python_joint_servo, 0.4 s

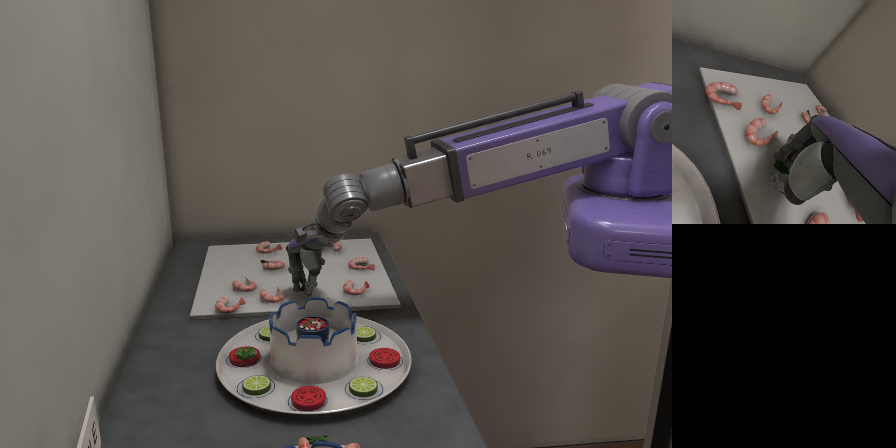R joints -25 77 58 -36 -63 74, 625 173 35, 0 0 -100, 81 -59 0, 9, tips 16 33 122, 23 61 122, 7 54 124, -8 31 75, -18 31 68. Torso joints 703. Base. Camera 244 1231 532, 27 -91 -31, -96 -28 -1
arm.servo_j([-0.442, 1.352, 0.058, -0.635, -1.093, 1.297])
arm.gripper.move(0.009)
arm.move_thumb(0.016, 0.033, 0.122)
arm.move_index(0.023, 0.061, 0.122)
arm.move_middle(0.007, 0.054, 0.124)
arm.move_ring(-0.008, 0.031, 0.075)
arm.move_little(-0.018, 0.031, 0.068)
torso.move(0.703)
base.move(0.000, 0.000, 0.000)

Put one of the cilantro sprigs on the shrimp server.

arm.servo_j([-0.441, 1.398, 0.053, -0.621, -1.130, 1.265])
arm.gripper.move(0.000)
arm.move_thumb(0.015, 0.036, 0.121)
arm.move_index(0.023, 0.060, 0.122)
arm.move_middle(0.006, 0.051, 0.122)
arm.move_ring(-0.008, 0.031, 0.074)
arm.move_little(-0.017, 0.032, 0.068)
